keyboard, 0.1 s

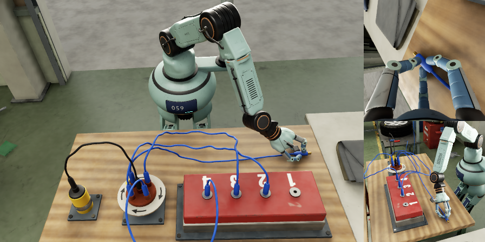R 378 945 776, 70 72 -2, -72 70 2, 14, tips 0 -16 146, 14 4 144, -14 4 144. Base. Camera 960, -5 69 72, 100 7 0

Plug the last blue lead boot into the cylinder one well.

> r5 x14 thumb 0 1 -1 index -1 -1 -1 middle 1 -1 -1
